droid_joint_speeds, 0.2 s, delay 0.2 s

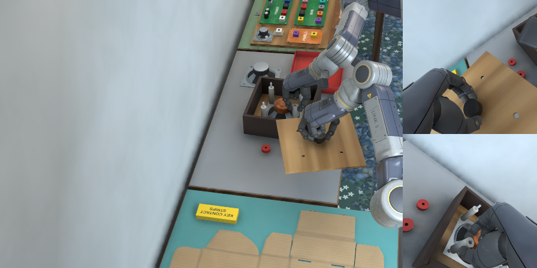R joints 25 82 -91 104 43 -88 88, 505 -59 93, 4 0 -100, 99 -15 4, 4, tips 15 33 124, 16 59 126, 6 44 70, -10 40 62, -21 39 56. L joints 48 77 -64 124 57 -104 60, 430 164 191, 0 0 -100, -100 0 0, 24, tips 15 -27 124, 23 -66 125, 7 -66 125, -11 -43 56, -22 -42 51. Torso joints 511. Base. Camera 424 1342 1288, 19 -71 -67, -98 -17 -10

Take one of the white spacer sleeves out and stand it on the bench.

[0.01, 0.32, 0.33, -0.21, 0.37, -0.05, -0.34, 1.00, 0.000, 0.000, 0.000, 0.000, 0.000, 0.000, 0.000, 0.000, -0.005, 0.000, 0.005, -0.001, -0.001, 0.000, -0.006, -0.01, 0.01, 0.02, -0.01, 0.02, -0.01, 0.00, 0.90, 0.000, 0.000, 0.000, 0.000, 0.000, 0.000, 0.000, 0.000, 0.000, 0.000, 0.000, 0.000, 0.000, 0.000, 0.000, -0.006, 0.000, 0.000, 0.00]
